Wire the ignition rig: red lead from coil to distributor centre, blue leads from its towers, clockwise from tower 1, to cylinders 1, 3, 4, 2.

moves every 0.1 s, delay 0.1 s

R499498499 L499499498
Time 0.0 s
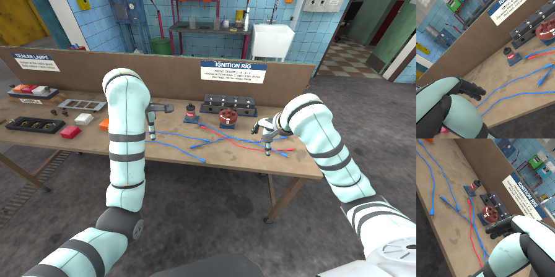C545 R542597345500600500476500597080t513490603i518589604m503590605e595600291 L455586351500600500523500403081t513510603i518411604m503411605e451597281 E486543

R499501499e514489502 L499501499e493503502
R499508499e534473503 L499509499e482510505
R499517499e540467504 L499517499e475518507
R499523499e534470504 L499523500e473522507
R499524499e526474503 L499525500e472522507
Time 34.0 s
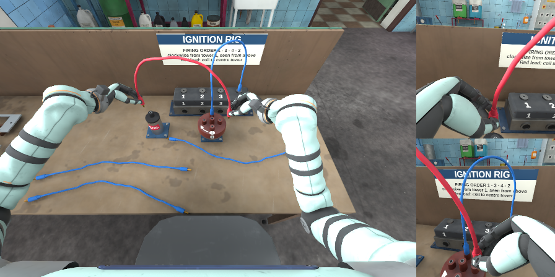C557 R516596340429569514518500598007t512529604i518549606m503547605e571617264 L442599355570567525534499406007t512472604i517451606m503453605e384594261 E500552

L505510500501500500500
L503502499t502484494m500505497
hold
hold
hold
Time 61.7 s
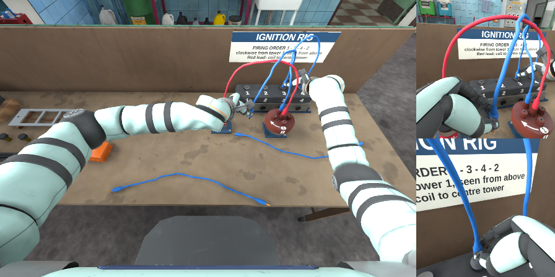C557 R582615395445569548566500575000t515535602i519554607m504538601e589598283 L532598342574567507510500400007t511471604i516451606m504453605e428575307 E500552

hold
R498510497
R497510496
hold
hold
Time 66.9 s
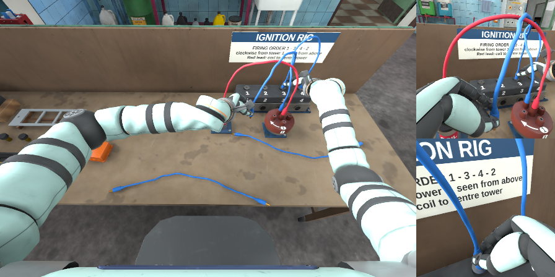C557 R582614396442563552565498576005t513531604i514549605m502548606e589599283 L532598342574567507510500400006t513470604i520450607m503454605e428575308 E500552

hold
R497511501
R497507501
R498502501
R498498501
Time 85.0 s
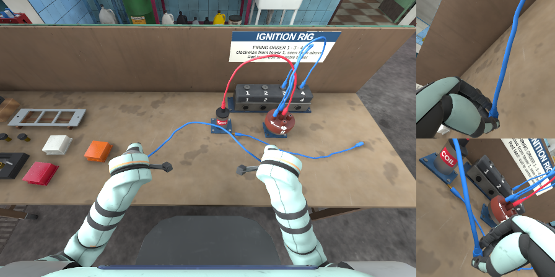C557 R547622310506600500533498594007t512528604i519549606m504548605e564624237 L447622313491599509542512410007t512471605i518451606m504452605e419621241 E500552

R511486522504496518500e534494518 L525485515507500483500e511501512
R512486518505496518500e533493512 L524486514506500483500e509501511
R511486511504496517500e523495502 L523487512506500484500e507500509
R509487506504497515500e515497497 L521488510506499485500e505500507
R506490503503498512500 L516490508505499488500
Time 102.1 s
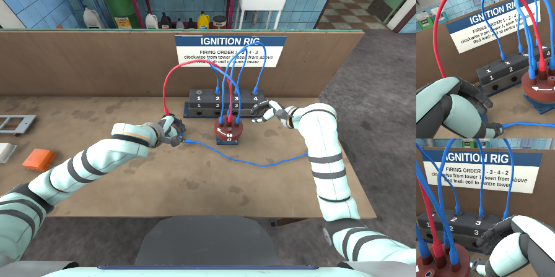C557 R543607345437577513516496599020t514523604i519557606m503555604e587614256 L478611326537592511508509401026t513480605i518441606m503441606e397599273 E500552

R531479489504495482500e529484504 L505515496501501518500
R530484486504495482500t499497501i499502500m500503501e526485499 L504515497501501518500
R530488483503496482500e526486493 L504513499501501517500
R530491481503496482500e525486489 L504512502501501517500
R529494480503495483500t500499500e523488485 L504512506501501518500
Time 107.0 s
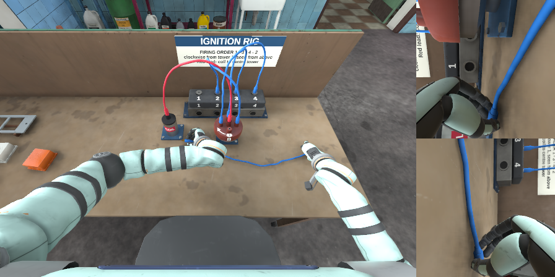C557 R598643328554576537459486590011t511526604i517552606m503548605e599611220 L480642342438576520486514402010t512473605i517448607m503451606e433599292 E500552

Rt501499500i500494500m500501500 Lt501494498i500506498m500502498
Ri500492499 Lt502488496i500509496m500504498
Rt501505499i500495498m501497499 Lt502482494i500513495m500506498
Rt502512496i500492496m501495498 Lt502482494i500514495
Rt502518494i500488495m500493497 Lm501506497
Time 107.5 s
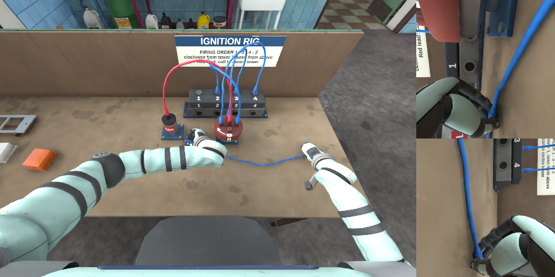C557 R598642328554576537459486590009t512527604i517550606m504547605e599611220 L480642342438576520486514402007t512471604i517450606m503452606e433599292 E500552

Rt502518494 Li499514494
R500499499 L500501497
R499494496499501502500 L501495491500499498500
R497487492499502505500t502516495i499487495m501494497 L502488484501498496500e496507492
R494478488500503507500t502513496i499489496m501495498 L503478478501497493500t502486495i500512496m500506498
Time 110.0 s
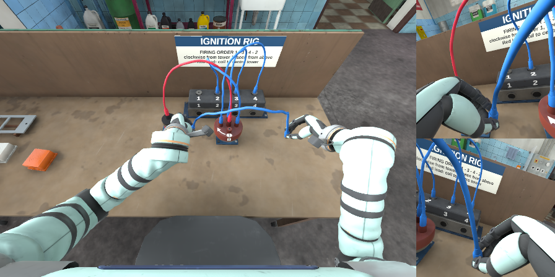C557 R560604326451584524528489595007t512528604i518548606m503547605e582620239 L485606334541583538554511417007t511472605i517451606m504452605e420611274 E500552

R483494508499505516500e481504507 L500497539504494484500t503482494m500506498e489487513
R481494508499505513500e483503509 L499498545504495486500e493486517
R480493509499504510500e492501509 L497496550503496489500e496483520
R481493509500502506500e501498511 L495495551502498494500t504482493e499481524
R483494508500501503500e499499511 L494494550501499497500e501478525
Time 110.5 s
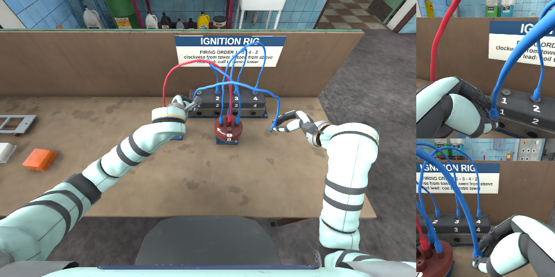C557 R549601332434570528538499592007t512528604i518548606m503547605e576621244 L486604359557568547563500423007t511471605i519451606m503452606e418602284 E500552

R484494506t503513496 L495495547e504479524
R485494505 L496497543e507480522
R488495504e498498510 L500501536e510483518
R492496503e505497507 L504505528
R496497501e508497504 L508509519
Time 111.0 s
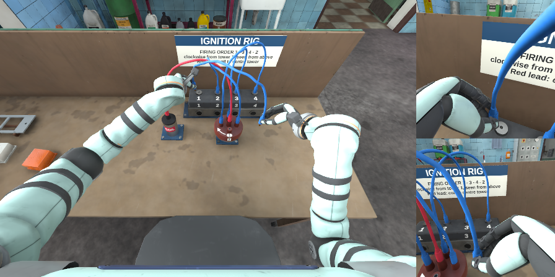C557 R542599335434569528539500592007t512528604i518549606m503546605e575620249 L485604383558567547564499423007t511471604i519451606m503452606e422592295 E500552

Re509497502 L510512511
L507507504
Lt504485495
L499499499t504488496i498510496m501505497
R499498499 L499499499
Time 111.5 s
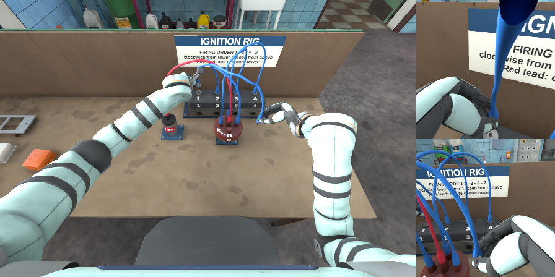C557 R541599335433569528539500592007t512528604i518549606m503546605e577620249 L488608388558567547564500423007t512471604i519451606m503452606e425591296 E500552

hold
Lt503486496i499510497m500503499
hold
L500498499500500501500
L500499499498500503500
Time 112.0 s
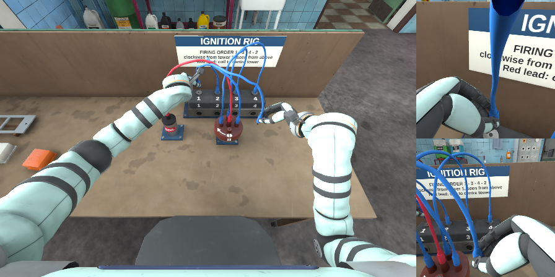C557 R541599335433569528539500592007t512528604i518549606m503546605e577620249 L488608388557567547564500423007t513471605i518450606m504453605e426591297 E500552

L500501499497501504500
L500502499496501506500
L500502499495500507500
L500501499496500506500
L500501499497500504500
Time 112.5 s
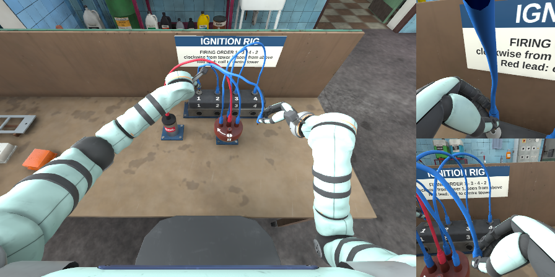C557 R541599335433569528539500592007t512528604i518549606m503546605e577620249 L488610388551575542563501422007t513471605i518450606m504453605e428589299 E500552

L499502499
L499503499
L499504499t502487496i499511496
L500503499
hold
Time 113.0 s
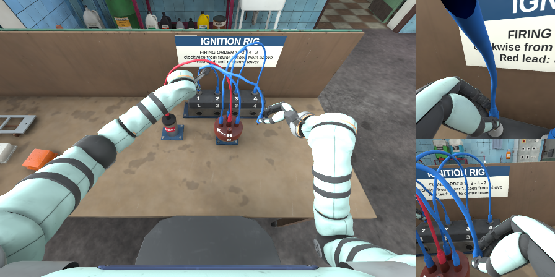C557 R541599335433569528539500592007t512528604i518549606m503546605e577620249 L488612388549577540563501422007t513471605i518450606m504453605e429589299 E500552

Lt501485495i499513495m500504498
Lt502483494
Lt502482493i499514494
L500501499t503478491i498517493m500506497
L500503499t504472487i498521490m501508496
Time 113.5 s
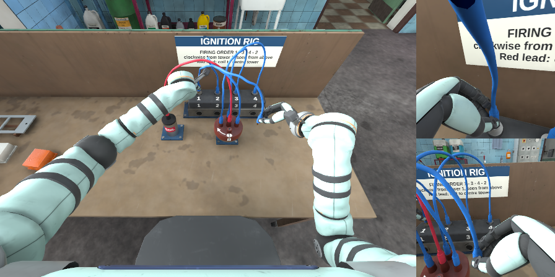C557 R541599336433569528539500592007t512528604i518549606m503546605e577620249 L488613388549577540563501422006t513471605i519451606m503453605e429589299 E500552

L500505499t504472486
L501507499
L502509499t503473487m500508496
L502508499
L502509499
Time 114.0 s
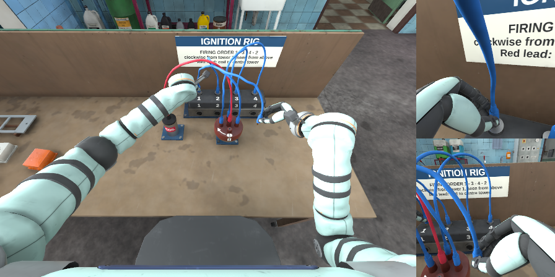C557 R541599336433569528539500592007t512528604i518549606m503546605e577620250 L488615388549577541563501423005t513469604i517450606m504453605e430590299 E500552

Rt501512496 L502511500
L503512500
hold
L502508500
hold
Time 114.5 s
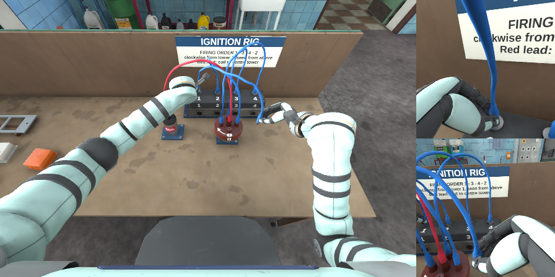C557 R541599336433569528539500592007t512527604i518549606m503546605e577620250 L488616389549577541563502422005t514469604i517450606m503454604e430591299 E500552

hold
L502505500
L501502500
L501499500
L501497500
L501497500
hold
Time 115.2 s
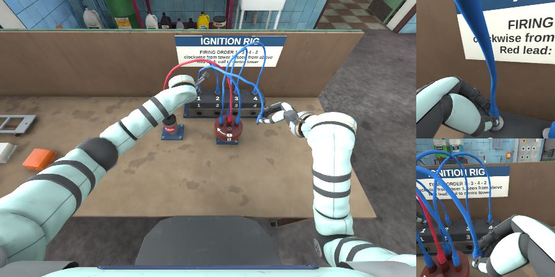C557 R541599336433569528539500592007t512527604i518549606m503546605e577620250 L488615388548578540563501423005t513469604i517450606m503454605e430591298 E500552

hold
Lt502486495i500511496m501504498
L501499500t500501500i500501500m500501500
Rm500494497 Li500499500m500499500
R499499499 L500498499t500501500i500498500m500498500
R493500498500502500500 L494495493t500501500i499498500m500497500e490500499
R486500497500505499500 L488492486500501500500t500502500i499498500m500496500
R477501496499507499500e491501503 L486488474500504499500t500507500i500495499m500492500
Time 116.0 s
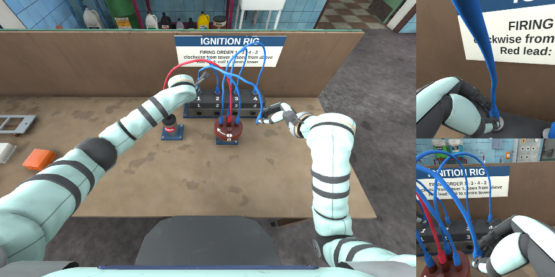C557 R539599335434569530541500591007t512527604i518548606m503546605e573621249 L486614386549578540563501422010t513472605i516447606m503452605e425591296 E500552

R471504497499507499500e493500504 L487485463501507497500t500506500i501496499
R472507500500506499500t502514496e493500506 L494486455502510496500m500495501
R476509504500504499500t502513496m501495497e497499508 L502488451502513496500i501499500
R480511507e498498507 L505489450501515496500i501500500m501499500
R483513509e497498506 L505488449501515495500
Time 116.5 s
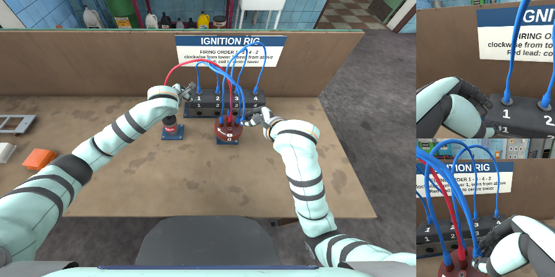C557 R526603337439571536551499586007t512527604i518548606m503546605e571620252 L483608364559573533549500413022t513478605i517443605m503444605e409597285 E500552

R485512508e501498507 L499486449501516495500
R488508506e502498507 L491485451501516495500
R494503502e500499504 L485484455502515495500
R498500500e500500501 L482484461502514495500
R500499499e500499501 L484486470501511496500
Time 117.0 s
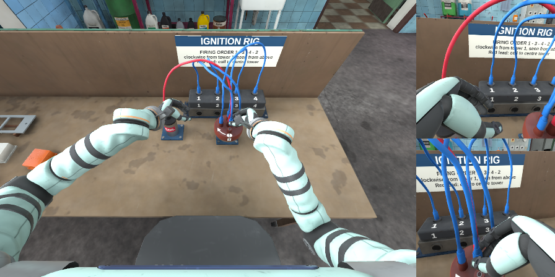C557 R519608340439571536550500586007t512527604i518548606m503546605e571620254 L480600337573567517523500403022t513478605i518443605m504444605e389593271 E500552

Re500499501 L489490479500508498500
L495495489
hold
L501498500500501499500
hold
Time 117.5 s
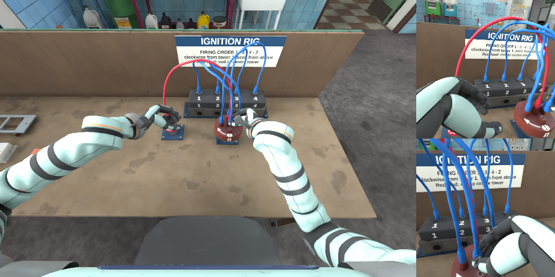C557 R519608340439571536550500586007t512527604i518548606m503546605e571620254 L475597330576565510513500401022t513478605i518443605m504444605e382588267 E500552

hold
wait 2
R501499499
R502500499
hold
hold
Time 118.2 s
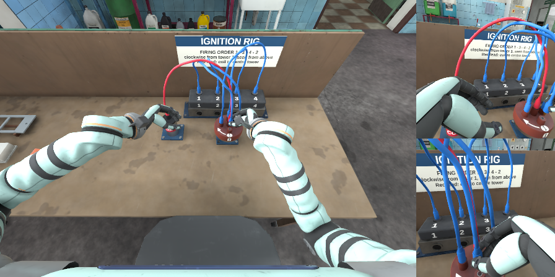C557 R520609340439571536550500586007t512527604i518548606m503546605e571620254 L475597330576564510513500401022t513478605i518443605m504444605e382588267 E500552

hold
R501502499501500500500
R501505499502500501500
R501506499
R501505499
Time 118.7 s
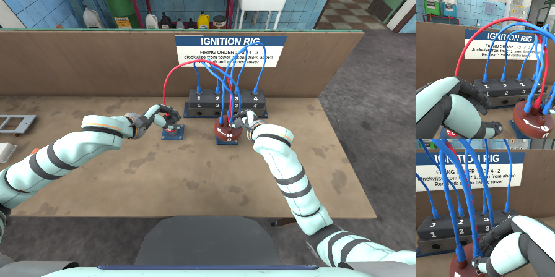C557 R520611340439570537550499586007t512527604i518548606m503546605e573620252 L475597330576564510513500401022t513478605i518443605m504444605e382588267 E500552

R501504499
R501503499
R500501499500499500500
Rt502514496
Rt502515495i499491496
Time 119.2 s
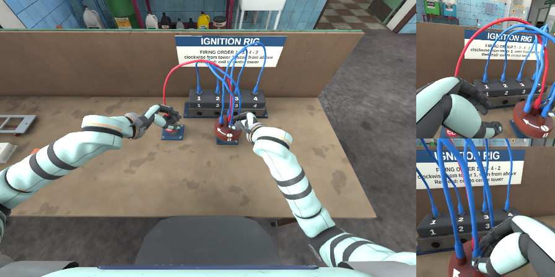C557 R520613340438570537550498587007t512527604i518548606m504546605e574620252 L475597330576564510513500401022t513478605i518443605m504444605e382588267 E500552

Rt502517494i499490496m500494497
Rt502521492i499487495m500492496
R500502499t503527488i499483493m501490495
R500505499t504528488i498482492m501489495
R500506499i496481491
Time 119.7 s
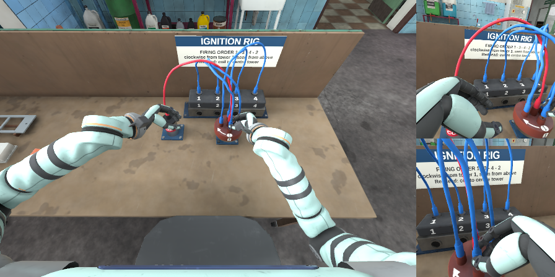C557 R520613340438570537550498587005t513529604i525547605m504546605e574620251 L475597330576564510513500401022t513478605i518443605m504444605e382588267 E500552

R499507500t503527488i492480490
R498508501 L501499500
R498508500
R498510499i498480491m501489494
R497511499m501491496
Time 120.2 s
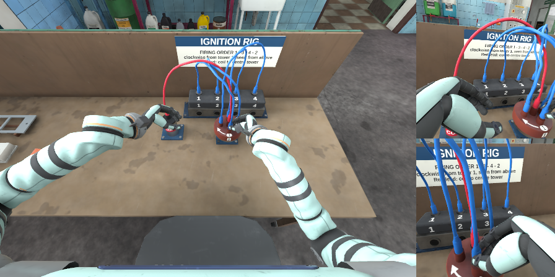C557 R520615341438569537550498587005t514530604i518549606m504546605e574620250 L475597330576564510513500401022t513478605i518443605m504444605e382588267 E500552

R496511500
hold
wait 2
R497504500
R497501501e501499503
R498498501
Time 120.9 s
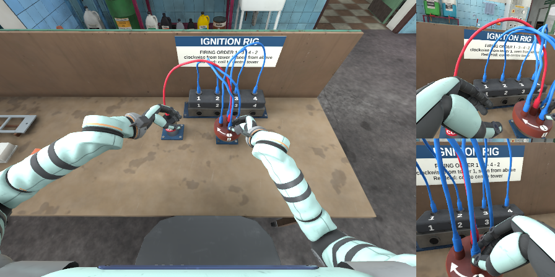C557 R520616340438570537550498587005t514530604i520549606m504547605e575620250 L475597330576564510513500401022t513478605i518443605m504444605e382588267 E500552

R498496500
hold
hold
hold
hold
R499498500t502514495i498490496m500495497
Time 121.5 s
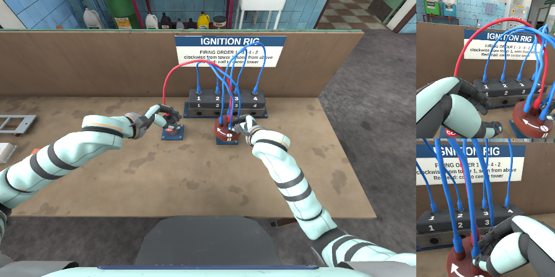C557 R520616340439570536550499587006t513529604i519549606m504547606e575620250 L475597330576564510513500401022t513478605i518443605m504444605e382588267 E500552

R499499500t501500500i500499500m500499500
Rt500499500i500501500m500501500
R500498499t500499500i500502500m500502500 L500499498t500503500i500498500m500497500
R506495496t500499500m500503500 L500499492t500508500i500492500m500491500
R514490491t500498500i500502500m500504500 L500499486t500514500i500487500m500486500
R523484485500499501500t500494500i500507499m500508500 L501498482t500513500i500488500m500487500
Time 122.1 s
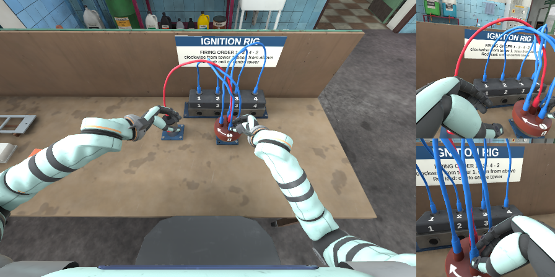C557 R523614338438570536550499587011t512527604i519552606m504550606e577620248 L475597327576564510513500401036t513485605i518436606m504436605e382589264 E500552

R530479482500497501500t500495500i499506499 L501498482
R535476482500493501500i499504499m499505500e540487492 L501499489
R538473484501489502500i499501500
R542473490500487503500 Li500499500
R544474496500486503500t500497500i499502500m500502500
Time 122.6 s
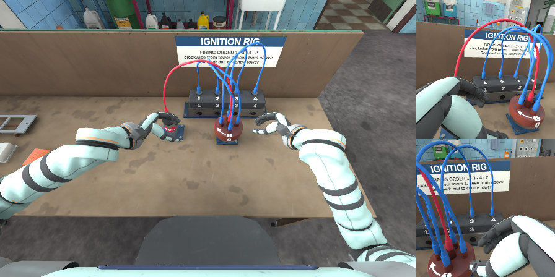C557 R542601330431568527536500593022t512522604i518557605m503557606e599611244 L475597323576564510513500401053t513493605i518429606m504428605e381589263 E500552

R542476502501486503500t500492500i500507500m500508500
R538479505501487503500t500487500i500512500m500513500e533470497
R530484504500491502500t500487500i500512500m500513500e520479499
R521488503500494501500
R510493501500496501500
